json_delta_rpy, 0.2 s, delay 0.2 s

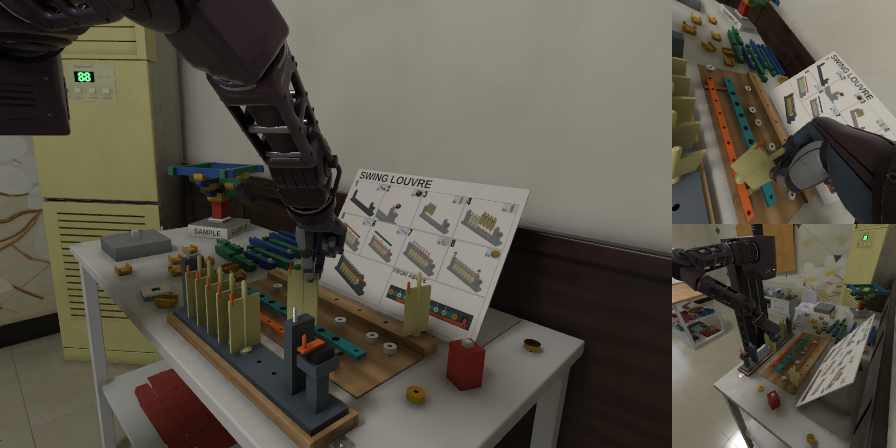R 368 -311 929, 0 1 -100, 84 54 0, 0, tips 13 29 104, 19 42 105, 6 40 105, -8 34 48, -18 34 43. Base. Camera -4 -762 1143, 66 71 -23, 74 -67 2

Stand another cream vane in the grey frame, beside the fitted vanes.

{"arm": {"position": {"x": -22.1, "y": 3.6, "z": 0.1}, "rotation": {"roll": -0.1, "pitch": 0.0, "yaw": 16.3}}}
